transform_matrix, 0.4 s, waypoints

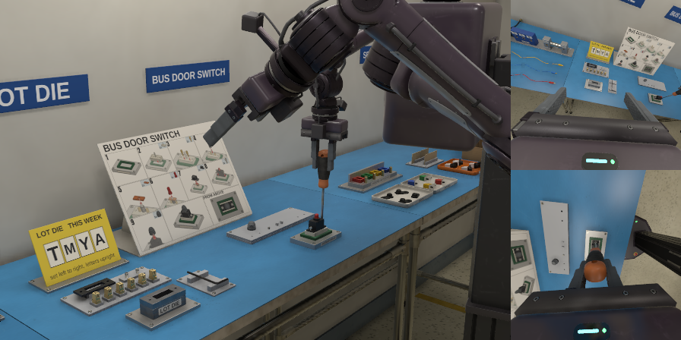R 354 -177 1102, 1 0 -100, -100 5 -1, 31. L 255 463 1328, 73 -23 -64, -16 -97 16, 110. Base. Camera -199 1287 1510, 44 -86 -26, -89 -46 0
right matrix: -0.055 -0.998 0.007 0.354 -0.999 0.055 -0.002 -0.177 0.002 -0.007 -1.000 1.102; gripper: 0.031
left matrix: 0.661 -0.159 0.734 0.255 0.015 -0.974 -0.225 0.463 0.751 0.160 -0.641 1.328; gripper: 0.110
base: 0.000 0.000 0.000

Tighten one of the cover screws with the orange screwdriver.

right matrix: -0.849 -0.528 0.008 0.358 -0.528 0.849 -0.006 -0.179 -0.003 -0.009 -1.000 1.099; gripper: 0.022
left matrix: 0.660 -0.160 0.734 0.255 0.014 -0.974 -0.225 0.463 0.751 0.159 -0.641 1.328
